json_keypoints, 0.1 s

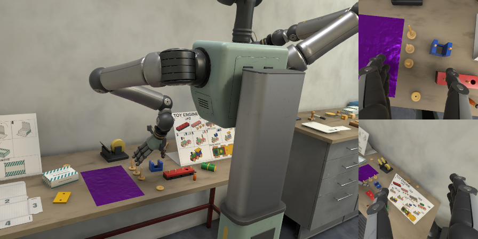R 432 -330 595, 79 38 -48, 57 -74 36, 126, tips 0 -75 145, 23 74 147, 0 74 147, -23 74 147. L 418 145 115, 44 5 -90, 4 -100 -4, 125, tips 0 72 147, 23 -76 146, 0 -70 148, -23 -73 149. Base. Camera -693 682 669, 82 -50 -28, -50 -86 7
{"right": {"points": [337.1, -375.8, 653.0, 390.3, -276.6, 568.9, 473.8, -384.3, 621.7], "thumb": [0.0, -75.3, 145.1], "index": [23.0, 73.6, 146.7], "middle": [0.0, 73.6, 146.7], "ring": [-23.0, 73.6, 146.7]}, "left": {"points": [365.4, 138.3, 222.9, 421.0, 72.4, 112.5, 415.5, 216.6, 118.1], "thumb": [0.0, 71.9, 146.6], "index": [23.0, -75.7, 146.0], "middle": [0.0, -70.3, 147.5], "ring": [-23.0, -72.9, 148.5]}, "base": [0.0, 0.0, 0.000]}

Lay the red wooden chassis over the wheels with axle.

{"right": {"points": [337.0, -375.7, 652.9, 390.4, -276.6, 568.9, 473.7, -384.3, 621.8]}, "left": {"points": [365.5, 138.2, 223.0, 421.2, 71.5, 112.6, 415.6, 217.4, 118.3], "thumb": [0.0, 75.8, 145.1], "index": [23.0, -73.8, 146.9], "middle": [0.0, -72.8, 146.3], "ring": [-23.0, -74.7, 146.3]}, "base": [-0.1, -0.1, 0.000]}
